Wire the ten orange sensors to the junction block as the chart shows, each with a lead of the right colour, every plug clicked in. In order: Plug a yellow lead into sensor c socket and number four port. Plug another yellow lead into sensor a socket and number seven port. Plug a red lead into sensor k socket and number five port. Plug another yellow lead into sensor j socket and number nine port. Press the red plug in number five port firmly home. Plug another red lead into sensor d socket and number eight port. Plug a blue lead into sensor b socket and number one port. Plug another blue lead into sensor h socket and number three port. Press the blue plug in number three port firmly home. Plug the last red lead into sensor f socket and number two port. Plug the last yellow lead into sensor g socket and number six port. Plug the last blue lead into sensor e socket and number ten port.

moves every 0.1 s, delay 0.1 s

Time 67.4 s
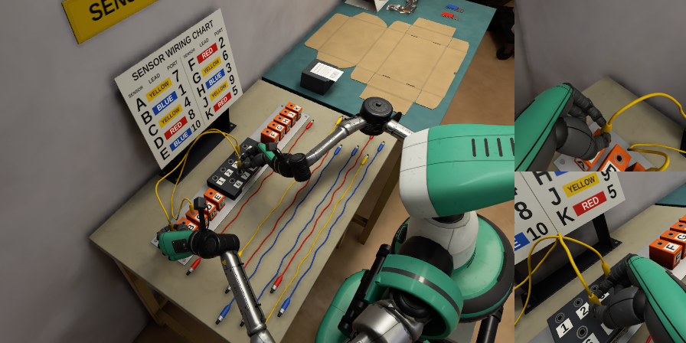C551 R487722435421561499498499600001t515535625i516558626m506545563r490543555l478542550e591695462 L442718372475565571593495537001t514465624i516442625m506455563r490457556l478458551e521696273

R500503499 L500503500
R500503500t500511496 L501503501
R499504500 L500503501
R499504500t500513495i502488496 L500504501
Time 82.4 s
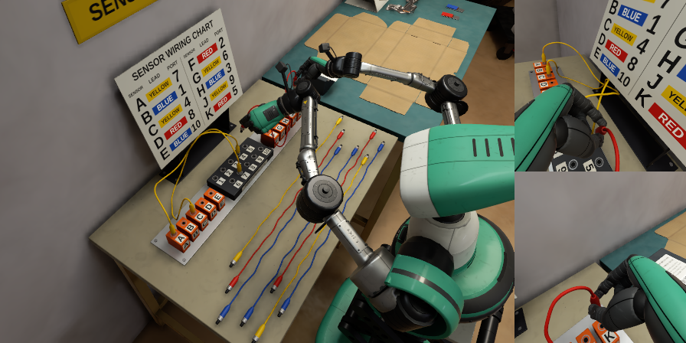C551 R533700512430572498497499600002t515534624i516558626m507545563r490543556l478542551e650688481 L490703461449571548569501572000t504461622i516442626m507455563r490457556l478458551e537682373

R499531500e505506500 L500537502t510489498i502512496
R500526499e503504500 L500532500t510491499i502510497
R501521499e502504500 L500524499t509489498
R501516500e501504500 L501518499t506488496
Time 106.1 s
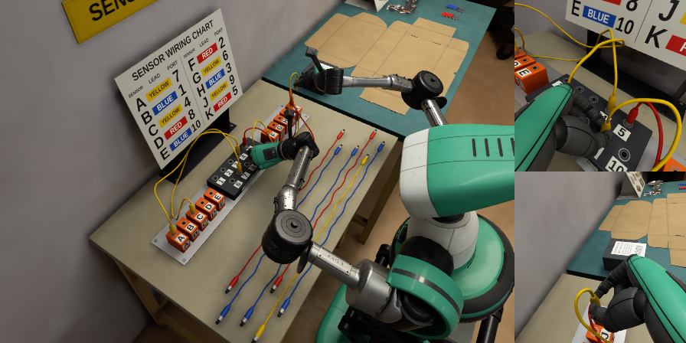C551 R533692501440571536551500586001t515535624i516558626m506545563r489543556l478542550e628682479 L498726450476574563593498537000t518463624i516441626m507455563r490457556l478458551e516680346

R499501500 Lt502477490i505525489
R493503502 Lt500492497i501509497
R486507503 L500501500t500501500i500499500
R483517503 Lt500501500i500499500
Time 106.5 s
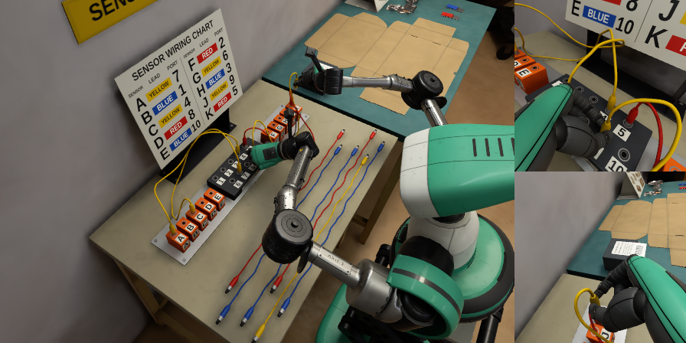C551 R532692501440571536551500586001t515535624i516558626m506545563r489543556l478542550e626683479 L498726450476574563593498537001t518464624i515440626m507455563r490457556l478458551e516680346

R485525503 Lt500501500i500499500
R492530502 Lt500502500i500498500
R497531501 L501498499t499505500i499495500m500500502r500501501l500501501
R500528500 L503491493t498506500i499496499m500499504r500501502
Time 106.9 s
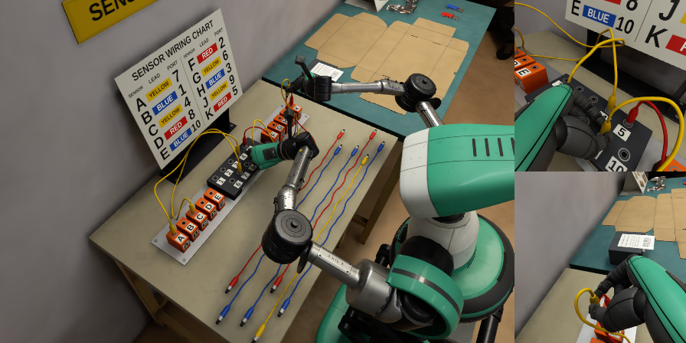C551 R527703502440571536551500586001t515535624i516558626m506545563r489543556l478542550e624687479 L498726450476574563593498537005t518467624i515438626m507455563r490457556l478458551e516680346

R501524500 L505483487t498504500i500498499m500501506r500502506l501502505
R501519499 L507472481m499501504r500501504l501501504
R501514499t500508498i501488496 L508462479m499502505r500501506l501501506e499480483
R500508500 L507452482r500501505e501476483
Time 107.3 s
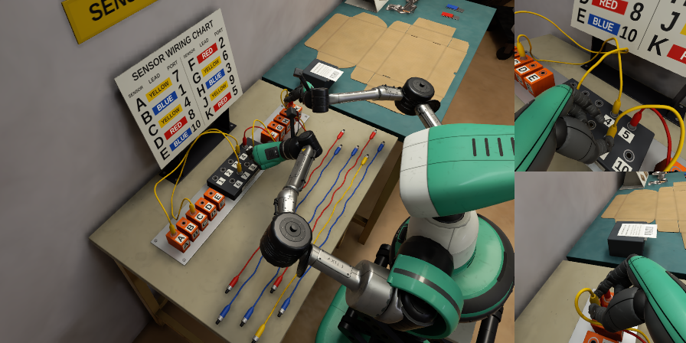C551 R527712502440571536551500586001t515535624i516558626m506545563r489543556l478542550e625690480 L500718444476574563593498537011t516471624i515435625m506456569r490459561l479460555e514675340

L505448484498500501500m500501504r500502503l500501503e504475485
L501457480493503501500m500500502r500500502
R500500500 L496469473487506501500m500499502r500500501l500500501
L492487468484508501500
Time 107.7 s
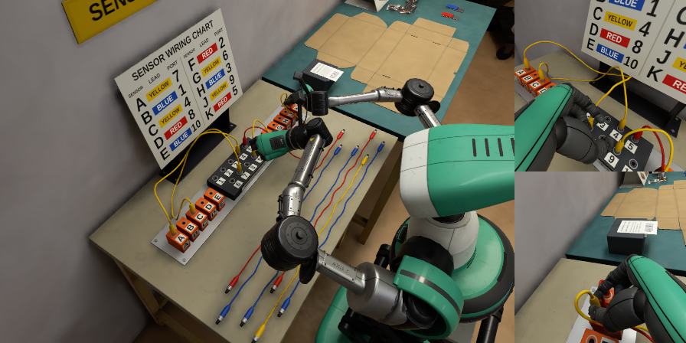C551 R527713502440571536551500586002t515533624i516557626m506545563r489543556l478542550e625690480 L501699436477577560594501534010t516471624i515435625m506457573r490460565l479461559e515667332

L490499467483508502500
L490506467482508502500
L490506468481508502500e499495477
L490506468481509502500e500495478
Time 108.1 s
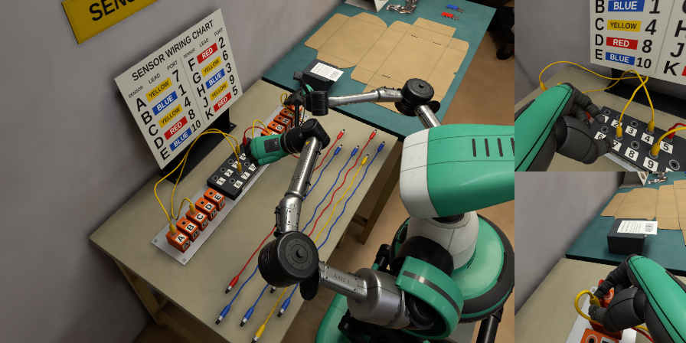C551 R527713502440571536551500586002t515533624i516557626m506545563r489543556l478542550e625690480 L497699422481589542597510522011t516471624i515435625m506456574r490460566l479461559e514665323

L491507468481509502500e500497480
L491507468482509502500e499500479
L490507468482508502500e500499479
L490506468482508502500
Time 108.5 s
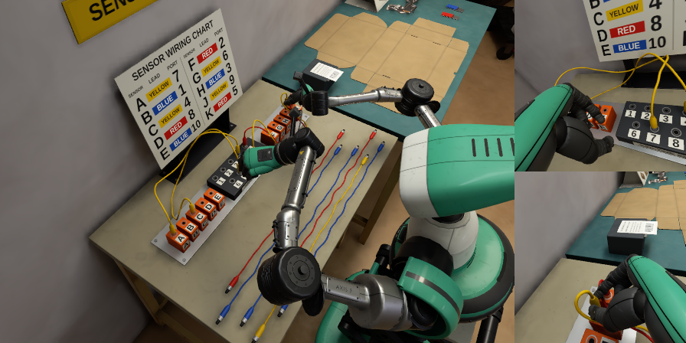C551 R527713502440571536551500586002t515533624i516557626m506545563r489543556l478542550e625690480 L494702408482596520598517505011t516471624i515435625m506456574r490460566l479461559e514665314

L491507468481508502500
L491507469481509502500
L491507469482509502500
L491508468482508502500
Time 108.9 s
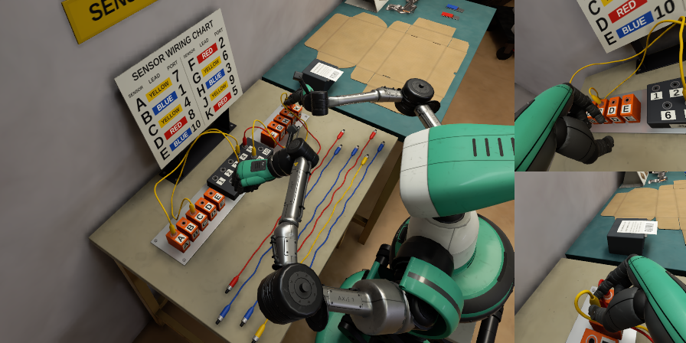C551 R527713502440571536551500586002t515533624i516557626m506545563r489543556l478542550e625690480 L490705394481598497598519489011t516471624i515435625m506456574r490460566l479461559e514665306

L491508468482508502500e503501482
L491508468481508502500e504499482
L492508468481509502500
L492507468482509503500
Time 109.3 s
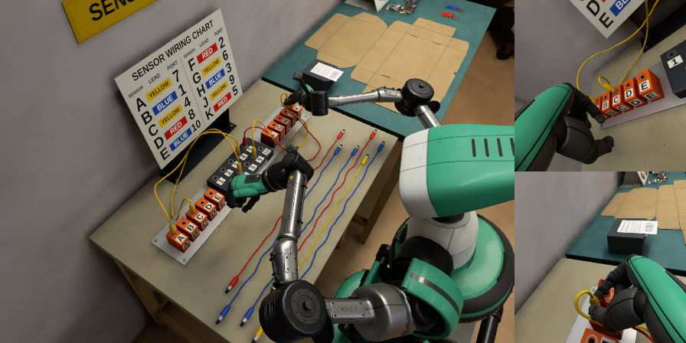C551 R527713502440571536551500586002t515533624i516557626m506545563r489543556l478542550e625690480 L486708380476594475595516472011t516471624i515435625m506456574r490460566l479461559e516666298

L492508468482508503500
L491509468482508502500
L491509469482508502500
L492508471484508502500
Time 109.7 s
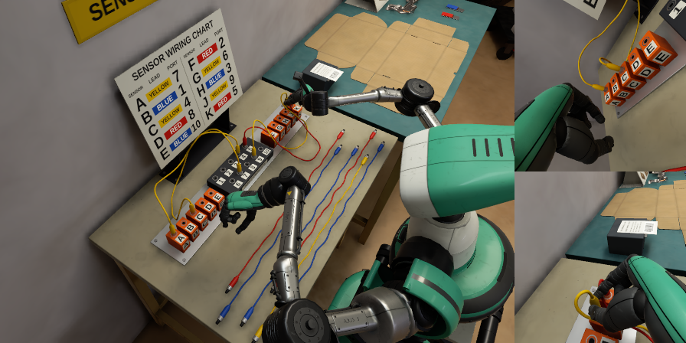C551 R527713502440571536551500586002t515533624i516557626m506545563r489543556l478542550e625690480 L482711366469584456590510457011t516471624i515435625m506456574r490460566l479461559e517669290

L494507473485507502500e506503483
L495505477487506501500e505504486
L496504481489504501500e504503489
L496504486492503501500e502506491
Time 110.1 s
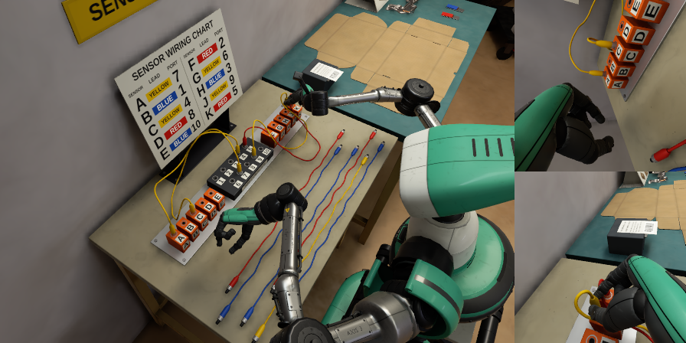C551 R527713502440571536551500586002t515533624i516557626m506545563r489543556l478542550e625690480 L480713355463573443585503447011t516471624i515435625m506456574r490460566l479461559e519671284

L497503490494503501500e502504493
L499502494
hold
hold
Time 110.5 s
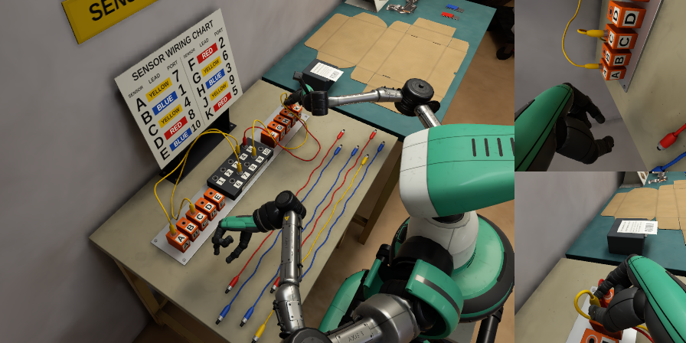C551 R527713502440571536551500586002t515533624i516557626m506545563r489543556l478542550e625690480 L479715352460569440583500444011t516471624i515435625m506456574r490460566l479461559e519673282

hold
R500502501498500501500
R501504501497500501500
R501506501497500501500
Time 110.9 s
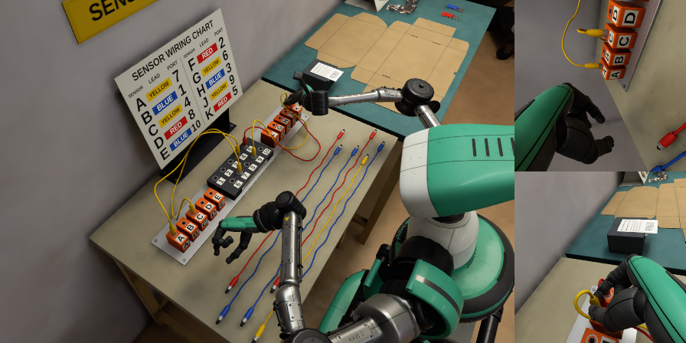C551 R527714502439571535551501586002t515533624i516557626m506545563r489543556l478542550e625690480 L479715352460569440583500445011t516471624i515435625m506456574r490460566l479461559e519673282

R501505500
R501504500
R500504500
R500504501
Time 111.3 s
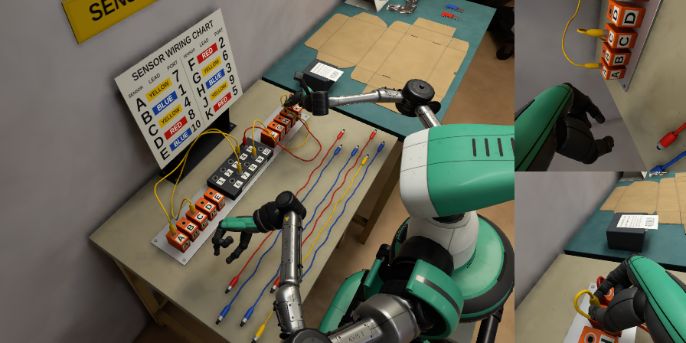C551 R527716502439572533551503586002t515533624i516557626m506545563r489543556l478542550e626691480 L479715352460569440583500445011t516471624i515435625m506456574r490460566l479461559e519673282

R500503501
R500502500
R500503500
R500504500t501512497i502488496
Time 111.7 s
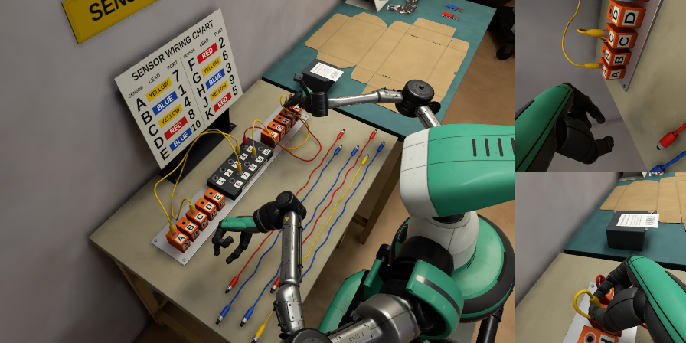C551 R527717502439572533551503586002t515533624i516557626m506545563r489543556l478542550e625691480 L479715352460569440583500445011t516471624i515435625m506456574r490460566l479461559e519673282

R500504501t501514496i502486495
R499505501t502516495i503484494
R499506501t502518494i503482493
R499506500t502520493i504480492
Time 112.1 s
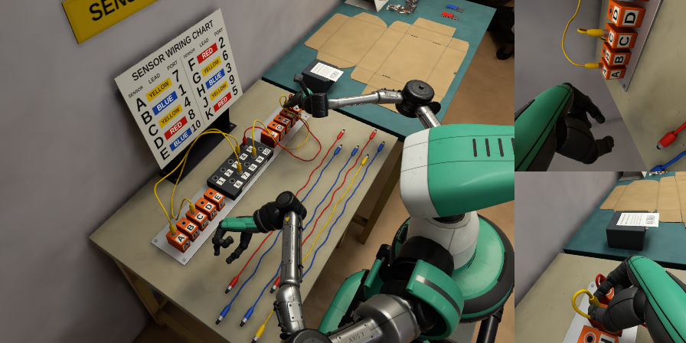C551 R527717503438571534551503586002t516533624i516556626m506545563r489543556l478542550e625692480 L479715351460569440583500445011t516471624i515435625m506456574r490460566l479461559e519673282

R499506500t502523492i504479491
hold
R499505501i504479490
Ri504478490
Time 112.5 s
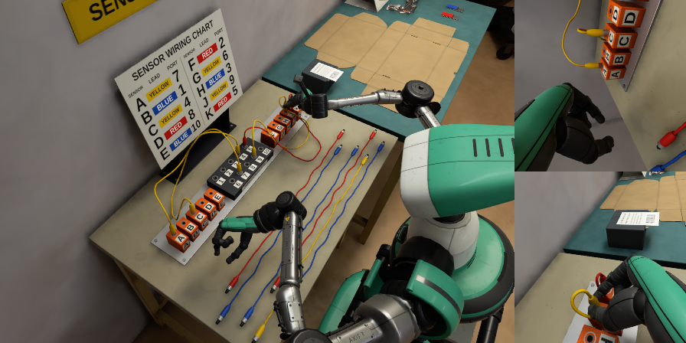C551 R527718503438571534551503586001t516534625i516556626m506545563r489543556l478542550e625692480 L479715351460569440583500445011t516471624i515435625m506456574r490460566l479461559e519673282

hold
hold
R501505500t502527489i504475488
Rt503531487i505471485
R501506499t502532486i505470484
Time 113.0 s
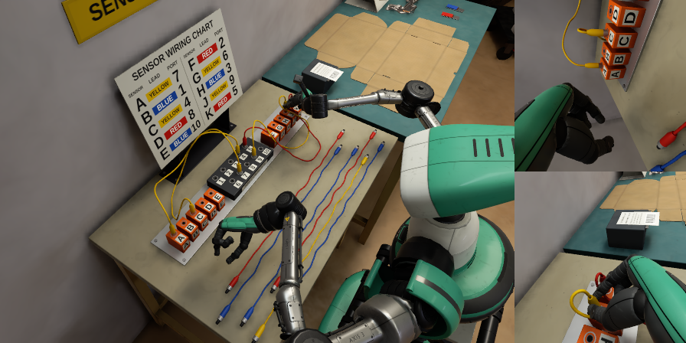C551 R527718503438571534551503586001t516534625i517555625m506545563r489543556l478542550e626692480 L479715351460569440583500445011t516471624i515435625m506456574r490460566l479461559e519673282

R501507500
R500508500
R500509500
R499510500
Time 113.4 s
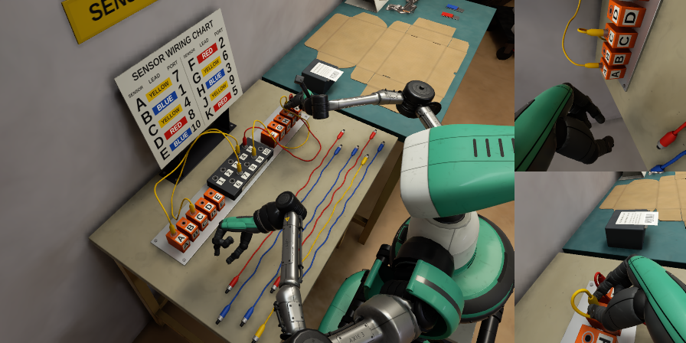C551 R527718502438571534551503586001t516534625i517555625m506545563r489543556l478542550e626692480 L479715351460569440583500445011t516471624i515435625m506456574r490460566l479461559e519673282

R499511501
R499512501
R499512501
R499513501
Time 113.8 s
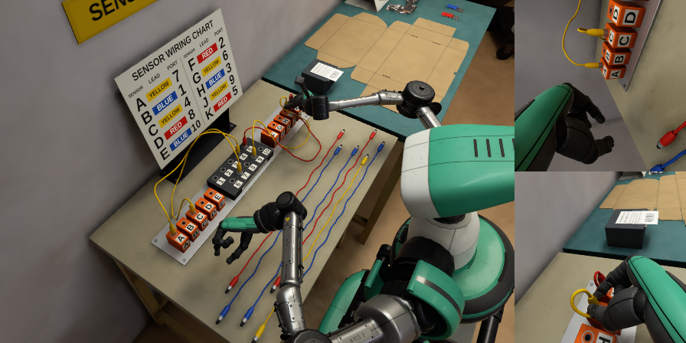C551 R527719502438571534551503586001t517534625i517555625m506545563r489543556l478542550e626693480 L479714351460569440583500445011t516471624i515435625m506456574r490460566l479461559e519673282

R498510501
R498511501
R498513501
R498514501
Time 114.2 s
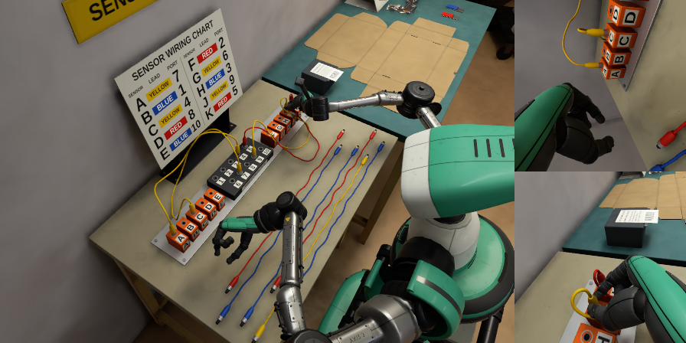C551 R527720502438570534551503586001t517534625i517555625m506545563r489543556l478542550e626693480 L479714351460569440583500445011t516471624i515435625m506456574r490460566l479461559e519673282

R498514501
hold
hold
R498509501
R498504501
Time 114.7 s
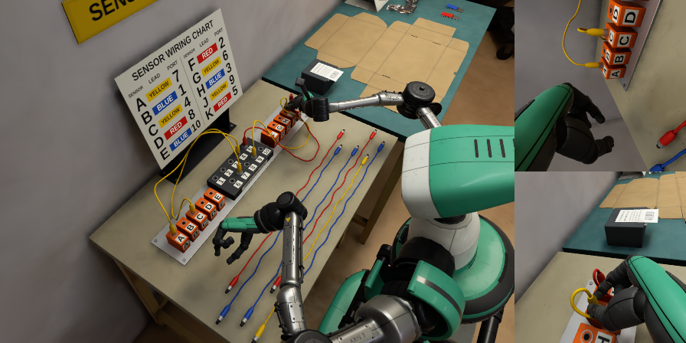C551 R527720502437570534551503586001t517534625i517555625m506545563r489543556l478542550e626693480 L479714351460569440583500445011t516471624i515435625m506456574r490460566l479461559e519673282

R497500502
R497498502
R497498501
hold
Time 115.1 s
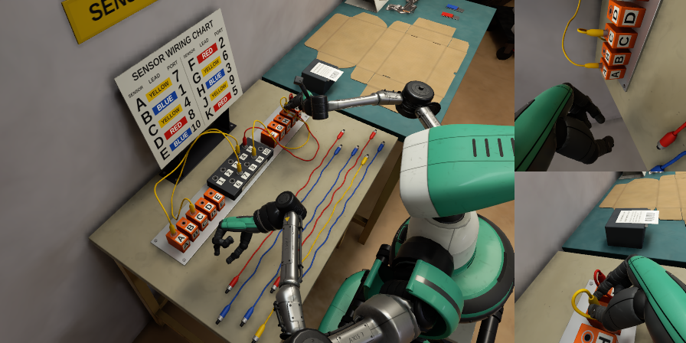C551 R527719503439572533551503586001t515534624i517555626m506545563r489543556l478542550e626692480 L479715352460569440583500445011t516471624i515435625m506456574r490460566l479461559e519673282

hold
hold
R500500500t503529487i505472486m500500501r500500501l500500501
R500501500t501516494i502486494m500499505r500499504l501498502
Rt500500499i499503499m500499510r501498508l501497505
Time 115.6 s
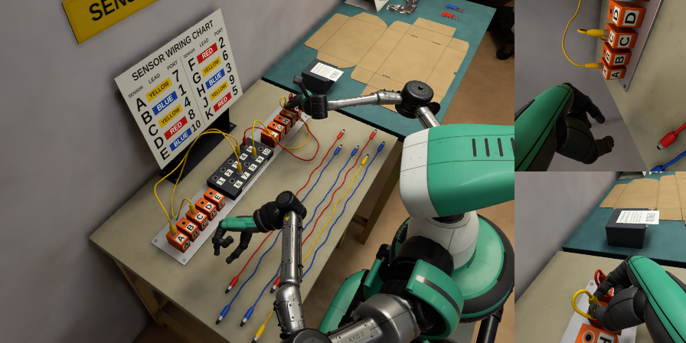C551 R527719502439572533551503586001t515534624i516556626m507545563r490542556l478542551e626692480 L479714352460569440583500445011t516471624i515435625m506456574r490460566l479461559e519673282

Rt500495500i499509500m500500506r500499506l501498507
Rt500494500i499509500m500500503
R501499500t500495500i499508500m500500502r500500502l500500503
R507492497t500498500i499506500r500500502l500500502
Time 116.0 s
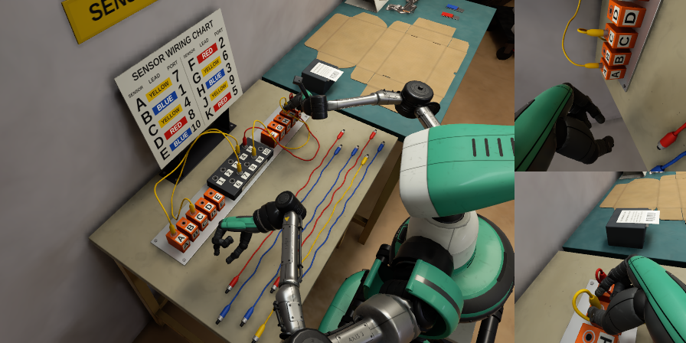C551 R527719502439572533551503586010t515529624i515564625m507544572r490541564l478539558e626692480 L479715352460569440583500445011t516471624i515435625m506456574r490460566l479461559e519673282

R513484493i499505500m500500502
R519473490m500500502r500499501e513488501
R520463489r500499501
R517454489500499500500i500501500
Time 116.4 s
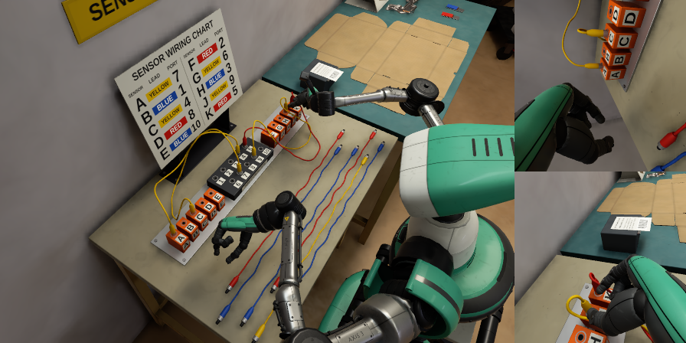C551 R533709499439571533551503586012t515528624i515568625m507544574r490540566l478539560e631688481 L479714352460569440583500445011t516471624i515435625m506456574r490460566l479461559e520672282

R510452489500496499500i500498500
R498464489501490499500i500497500
R487480488501484500500
R480494488500481500500i500498500
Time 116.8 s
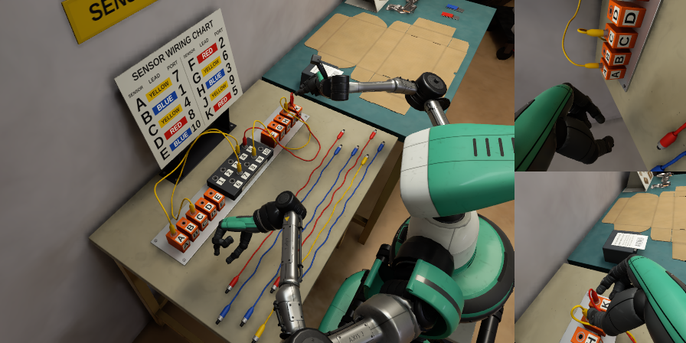C551 R533695494435572526539503592011t515528624i515566625m507544575r490540566l478539560e632684480 L479715351460569440583500445011t516471624i515435625m506456574r490460566l479461559e519672282

R479498488500480500500
R478500488501480499500
R478500488501480500500
R478500488501480500500
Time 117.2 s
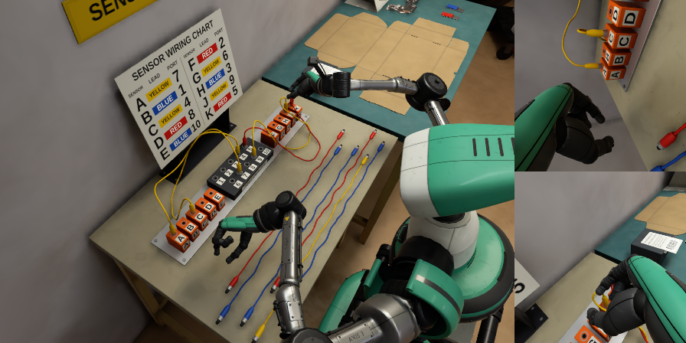C551 R524694489431572508513502599011t515528624i515565625m507544575r490540566l478539560e632685481 L479715352460569440583500445011t516471624i515435625m506456574r490460566l479461559e519672282

R478500489500480500500
R478500489501480500500
R478500488501480500500
R477500488501480500500
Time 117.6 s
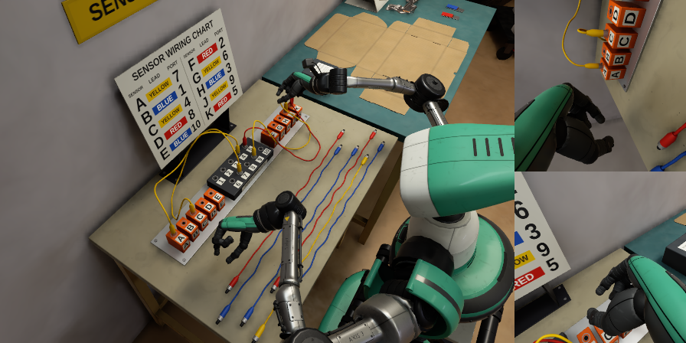C551 R515695483432573489485501599011t515528624i515565625m507544575r490540566l478539560e631686481 L479715352460569440583500445011t516471624i515435625m506456574r490460566l479461559e519672282

R477499488500480500500
R477500489500480500500e492500499
R477500488500480500500
R477503488501481500500
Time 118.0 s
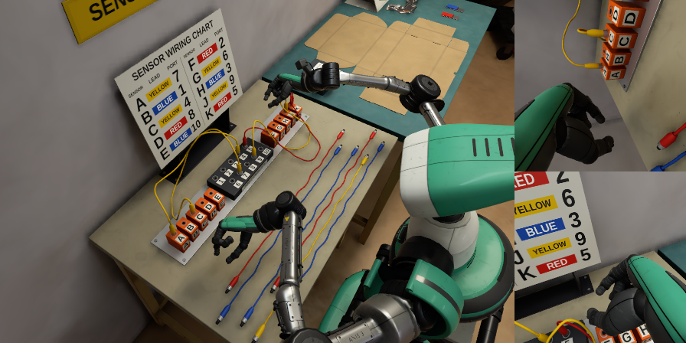C551 R506695478438573471458500591011t515528624i515565625m507544575r490540566l478539560e627687480 L479715352460569440583500445011t516471624i515435625m506456574r490460566l479461559e519673282

R476509486501482501500
R480522486500487500500
R486532487500492500500
R491534489
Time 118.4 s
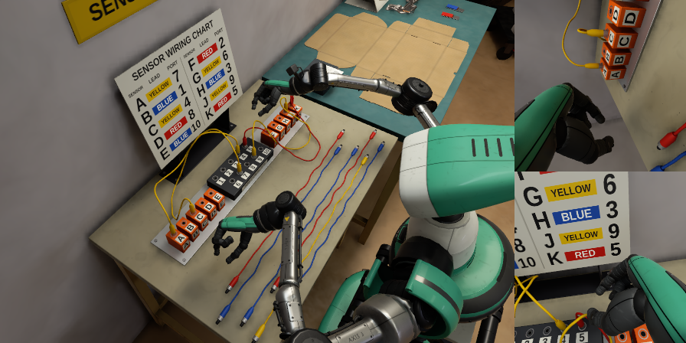C551 R498700472445574460442500581011t515528624i515565625m507544575r490540566l478539560e622689479 L479715352460569440583500445011t516471624i515435625m506456574r490460566l479461559e519673282

R494530492
R496523493
R497517495
R499509497
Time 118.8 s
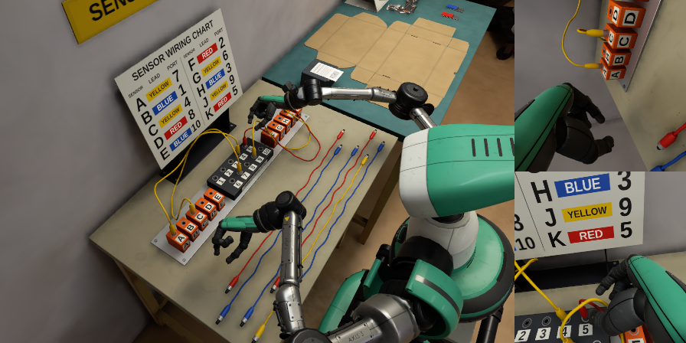C551 R496713469445574460440500580011t515528624i515565625m507544575r490540566l478539560e621694479 L479715352460569440583500445011t516471624i515435625m506456574r490460566l479461559e519673282

R500504499
R500500500
hold
R500500500
R497504497
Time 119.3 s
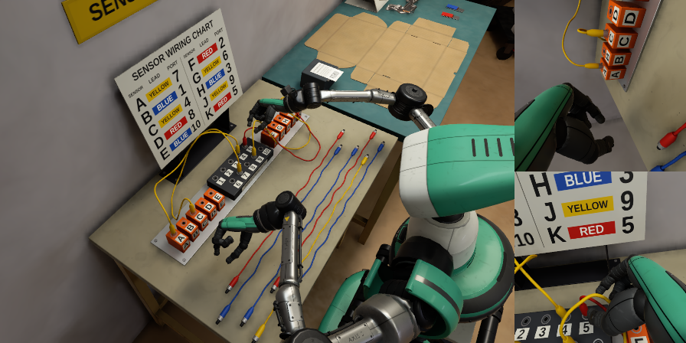C551 R496714469445574460441500580011t515528624i515565625m507544575r490540566l478539560e620694479 L479715352460569440583500445011t516471624i515435625m506456574r490460566l479461559e519673282

R494508495
R491511493
R491512493
R491512493
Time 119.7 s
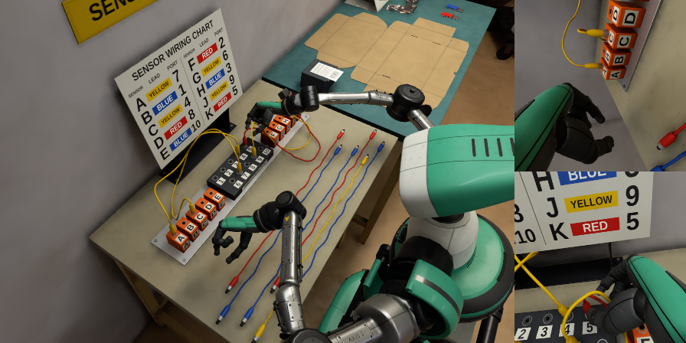C551 R493717467445574460441500580011t515528624i515565625m507544575r490540566l478539560e618696478 L479715352460569440583500445011t516471624i515435625m506456574r490460566l479461559e519673282

R492511494
R493508495
R495506496m499500500
R497503497
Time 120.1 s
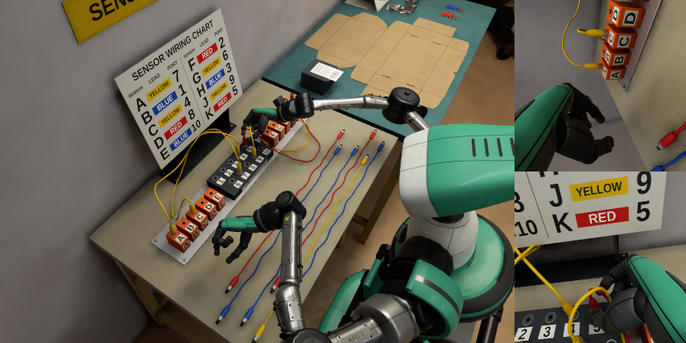C551 R490721465445574460441500580011t515528624i515565625m507543574r490540566l478539560e615697477 L479715352460569440583500445011t516471624i515435625m506456574r490460566l479461559e519673282

hold
hold
hold
R499501500t500504500i500496500
R498501500
